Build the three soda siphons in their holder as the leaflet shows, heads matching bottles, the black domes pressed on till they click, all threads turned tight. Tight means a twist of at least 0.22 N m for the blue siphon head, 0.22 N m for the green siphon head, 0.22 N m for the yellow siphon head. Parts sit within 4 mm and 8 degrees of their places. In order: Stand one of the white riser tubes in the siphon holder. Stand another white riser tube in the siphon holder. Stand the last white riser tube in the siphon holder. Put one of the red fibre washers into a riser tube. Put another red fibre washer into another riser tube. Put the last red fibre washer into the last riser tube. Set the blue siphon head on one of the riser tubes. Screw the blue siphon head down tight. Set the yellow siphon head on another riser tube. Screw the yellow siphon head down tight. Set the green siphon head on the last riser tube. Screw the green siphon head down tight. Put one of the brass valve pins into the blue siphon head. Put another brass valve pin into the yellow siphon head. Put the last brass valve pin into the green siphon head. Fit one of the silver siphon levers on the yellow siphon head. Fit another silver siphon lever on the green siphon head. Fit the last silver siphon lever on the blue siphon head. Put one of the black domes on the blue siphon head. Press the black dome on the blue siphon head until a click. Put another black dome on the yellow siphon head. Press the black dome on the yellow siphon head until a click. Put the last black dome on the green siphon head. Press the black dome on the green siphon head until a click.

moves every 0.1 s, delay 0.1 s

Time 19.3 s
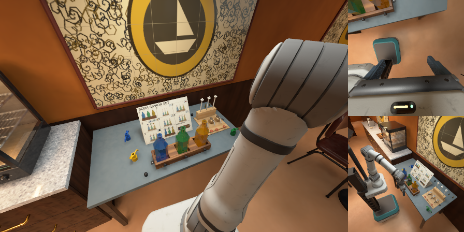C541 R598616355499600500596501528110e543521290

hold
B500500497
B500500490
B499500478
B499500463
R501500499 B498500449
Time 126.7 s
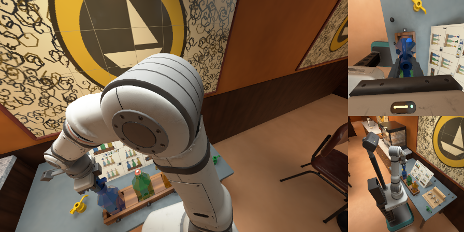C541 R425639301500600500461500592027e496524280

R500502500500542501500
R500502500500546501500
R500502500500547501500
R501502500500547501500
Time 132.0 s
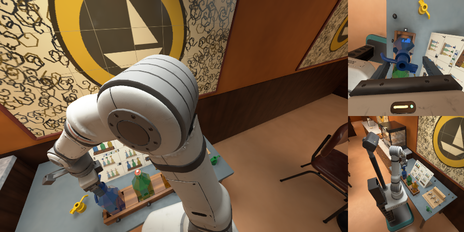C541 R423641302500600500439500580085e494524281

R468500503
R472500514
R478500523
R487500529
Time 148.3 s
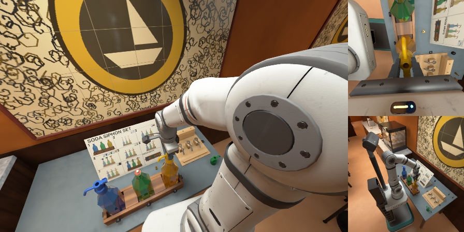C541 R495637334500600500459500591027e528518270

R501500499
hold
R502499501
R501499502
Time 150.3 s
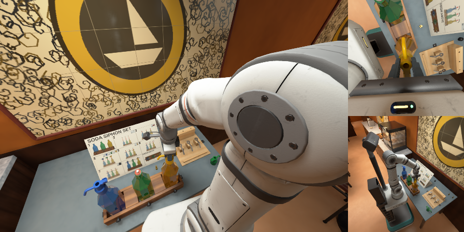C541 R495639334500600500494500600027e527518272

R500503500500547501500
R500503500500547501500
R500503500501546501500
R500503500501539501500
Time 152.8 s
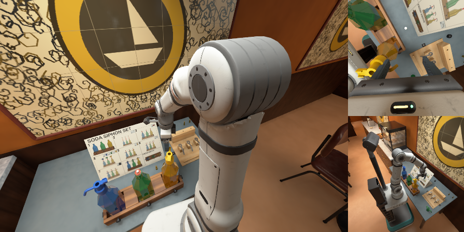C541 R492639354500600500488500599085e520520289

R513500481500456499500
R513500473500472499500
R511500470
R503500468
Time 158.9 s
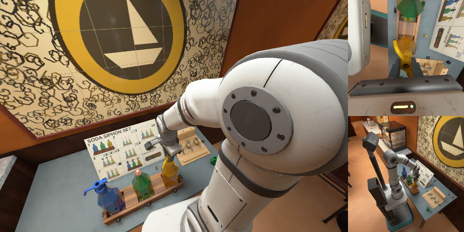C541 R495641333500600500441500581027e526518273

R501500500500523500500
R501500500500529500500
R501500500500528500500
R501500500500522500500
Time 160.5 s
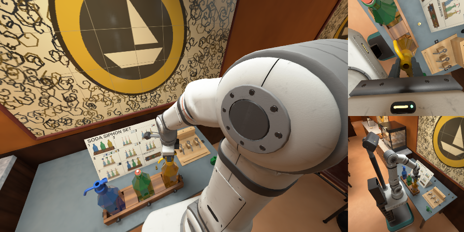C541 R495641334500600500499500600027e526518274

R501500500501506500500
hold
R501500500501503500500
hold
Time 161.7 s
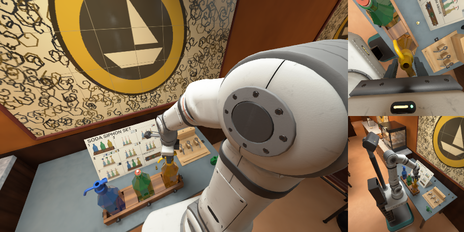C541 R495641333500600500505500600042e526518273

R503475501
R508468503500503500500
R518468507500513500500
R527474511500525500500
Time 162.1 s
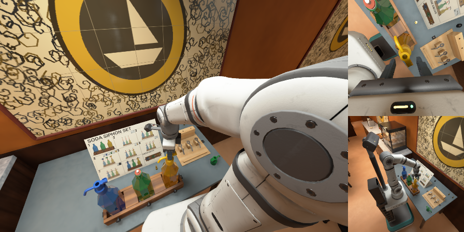C541 R497630335500600500509500600054e530519266

R533484514499530500500
R535494516500532500500
R536508516500533500500
R536521516500534500500
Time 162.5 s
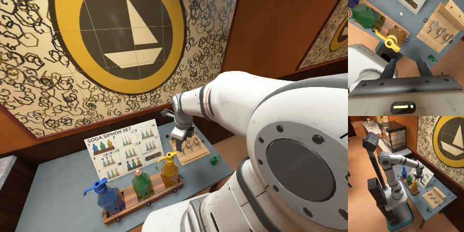C541 R509624340500600500545500589054e530519262

R536532516500536500500
R537538517500538500500
R539540517500539499500
R539540517500539499500
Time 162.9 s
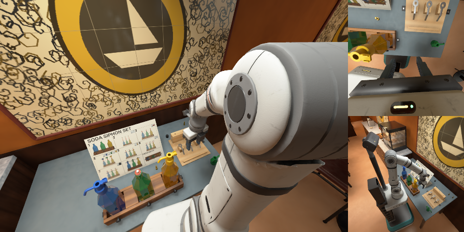C541 R526637347499600500587501549054e527518274

R539540517501539500500
R539540517501539500500
R539540517500539500500
R539541517500539499500
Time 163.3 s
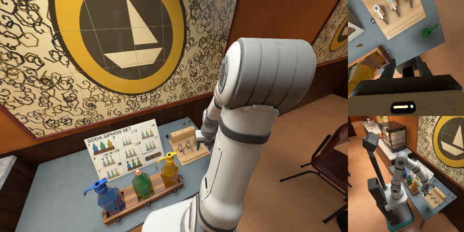C541 R543654354499600500600501494054e531521295

R539541517500539499500
R538540517501538499500
R538539517501538500500
R536539516501537500500
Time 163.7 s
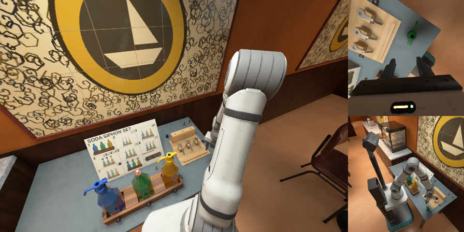C541 R559670362500600500581500442054e542530315

R528537512501529500500
R519533508500520499500
R510526504500511499500
R504520502
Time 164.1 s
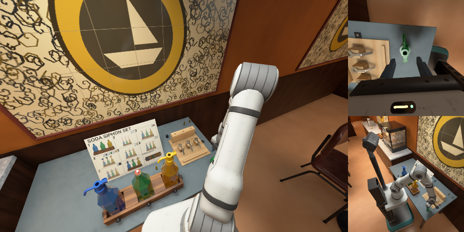C541 R569685366500600500554500416054e553541329

R501512501
R500505500
hold
hold
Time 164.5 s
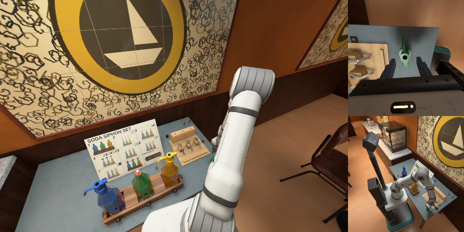C541 R570689366500600500552500415054e555545333

R500500500
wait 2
R499505501
R498511501
R498518502500499500500
R498522501
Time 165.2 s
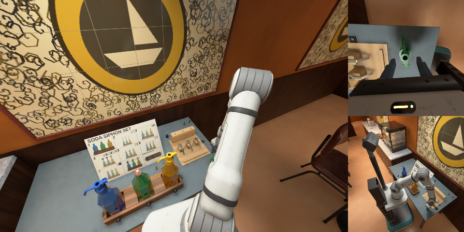C541 R569692367500600500553500415054e555546335

R499523500
R500519500
R500511500
hold
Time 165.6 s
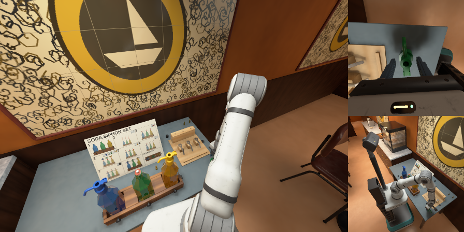C541 R569701367500600500553500415054e558553341

hold
R500500500500500500464
R500500500
hold
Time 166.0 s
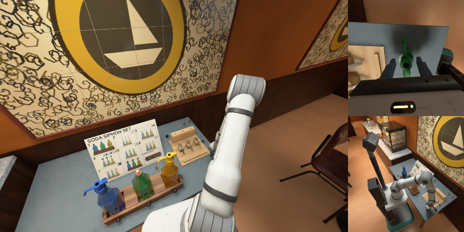C541 R569702367500600500553500415049e558554341

hold
hold
hold
hold
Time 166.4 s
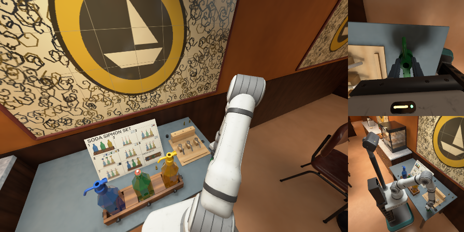C541 R569702367500600500553500415027e558554341

hold
R500493500
R500484500
R497473498500498500500
R492465495500494500500
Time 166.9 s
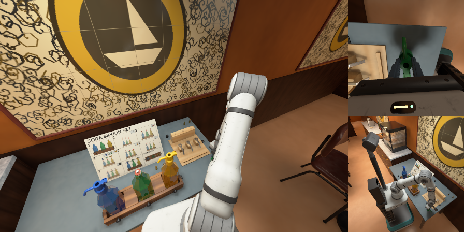C541 R569697367500600500554500416027e557551339

R483460490500485500500
R475458486500476500500
R470458483500472500500
R469458482499471500500
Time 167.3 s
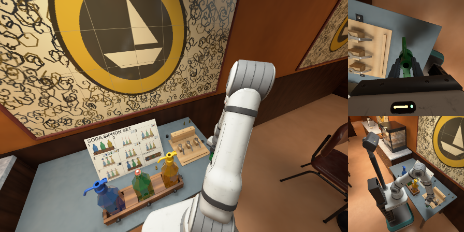C541 R561680362500600501573500432027e549539328

R468457481499470500500
R468457482499470500500
R468457482500471500500
R468457482500471500500
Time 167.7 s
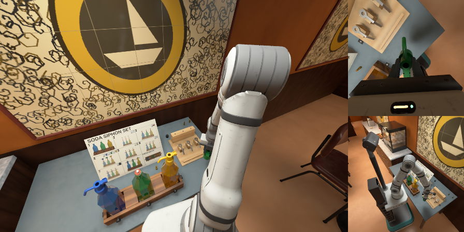C541 R548662355501600500595499469027e537526309

R468457481499470501500
R468457481499470501500
R468457483499470500500
R468457482500471500500
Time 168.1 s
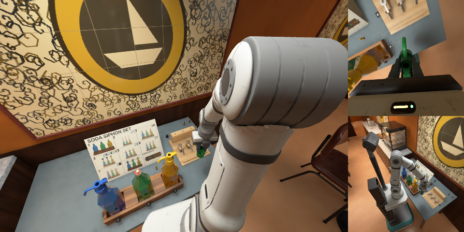C541 R536647348500600500600500507027e529519285

R468457482500471500500
R468458482499470500500
R467460482499470500500
R467463482499471501500
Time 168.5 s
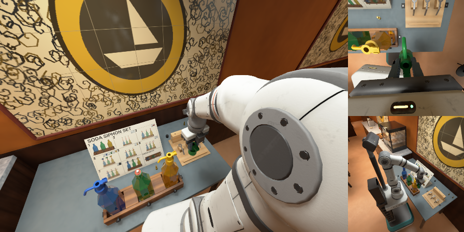C541 R521627339501600500585499553027e528519262

R466469481499471501500
R464476481500470500500
R462484480500470500500
R460491479499470501500
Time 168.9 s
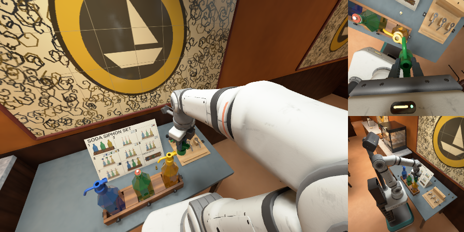C541 R507615331501600501554499584027e534521249

R459499479499471501500
R457506478500471500500
R456513477500470500500
R455518476499470501500
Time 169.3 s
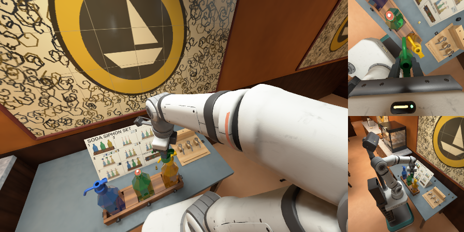C541 R490615321501600501514499599027e541521251

R455522476499471501500
R456522477499473501500
R461520480499476501500
R468516483500480501500
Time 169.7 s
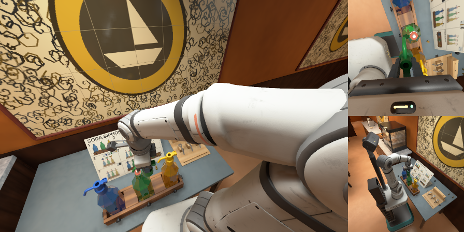C541 R472624311501600500473500596027e539520262

R477513488500486501500
R485511493500491501500
R492508497
R497504499500499500500
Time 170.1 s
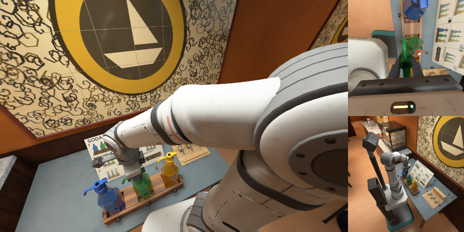C541 R464630307500600500456500590027e532519269

hold
hold
hold
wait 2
R499500506
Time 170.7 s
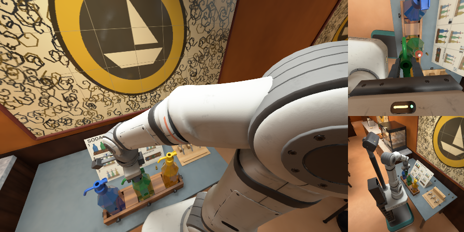C541 R464630306500600500455500590027e531519269

R497500513
R494500519
R494501522
R495504520
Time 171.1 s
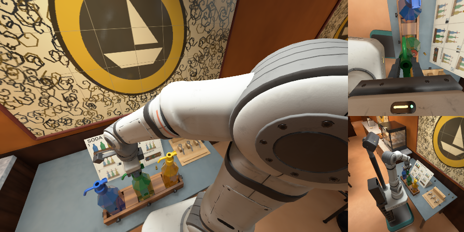C541 R462630312500600500455500590027e528518271

R496507515
R497510508
R499511502
R500508500
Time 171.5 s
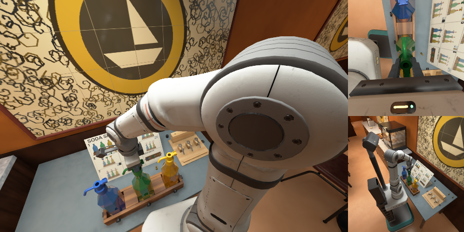C541 R460634317500600500456500590027e522519275

R500504500
hold
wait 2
R501500500
R501502500
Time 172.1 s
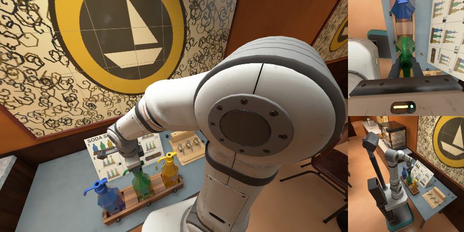C541 R460636317500600500456500590027e521519276

R500503500
R499502501
hold
R499501500
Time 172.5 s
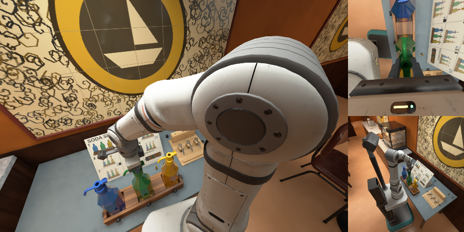C541 R460636318500600500455500590027e520519276

R499501499
R499501498
R500501498
R501501498
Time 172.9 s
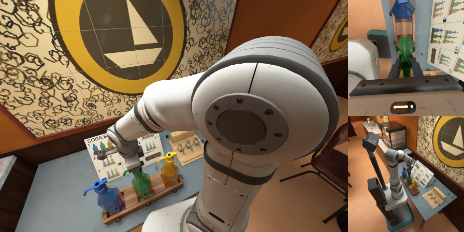C541 R460636317500600500456500590027e520519276

R502502499
R502501500
R502500502
R501499502
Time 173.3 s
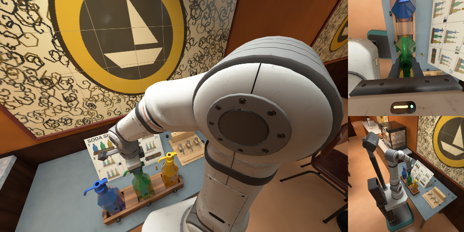C541 R461637317499600500455499590027e520519276

R500500502500500499500
hold
hold
R500502500
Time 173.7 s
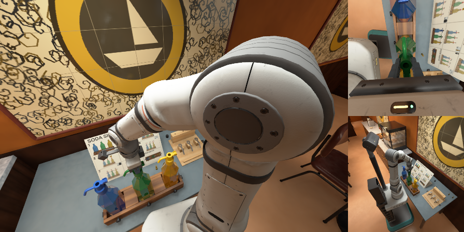C541 R461637317500600499455500589027e520519277

R500503500
R500504500
R500504500
R500504500
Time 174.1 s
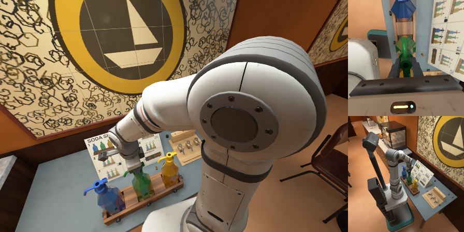C541 R460638317500600500455500590027e519519277

R500502500
hold
hold
R500502500500510500500
R500502500500522500500
